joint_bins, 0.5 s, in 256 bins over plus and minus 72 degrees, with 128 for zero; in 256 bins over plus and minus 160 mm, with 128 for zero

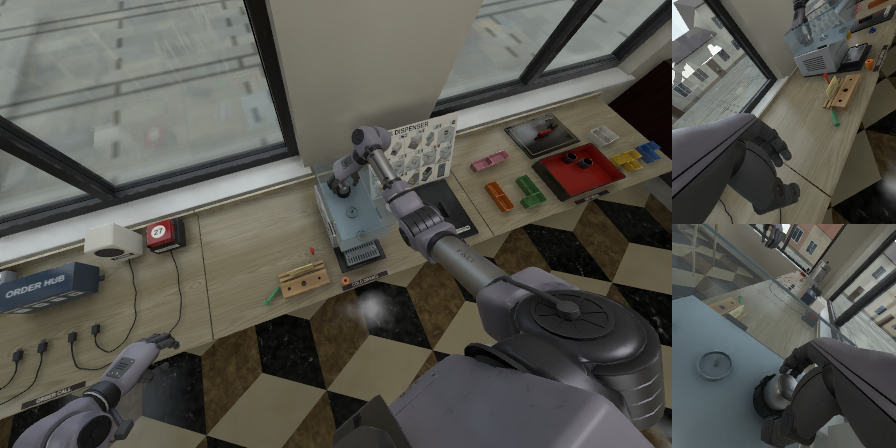R joints 36 17 60 50 -91 -79, 577 -327 205, 0 -1 -100, 29 96 -1, 66, tips 15 6 125, 24 88 125, 5 87 125, -11 40 66, -27 38 59. L joints -19 59 118 70 -53 -28, 389 389 248, 0 0 -100, -71 71 0, 31, tips 15 -24 124, 22 -69 126, 5 -69 125, -13 -70 122, -33 -70 110. Torso joints 613. Base. Camera 208 -33 942, 32 -22 -92, -57 -82 0

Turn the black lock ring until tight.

137 126 107 124 127 106 177 128 128 128 128 128 128 128 128 128 128 128 128 128 128 128 128 128 128 128 128 128 80 128 128 128 128 128 128 128 128 128 128 128 128 128 128 128 128 128 128 128
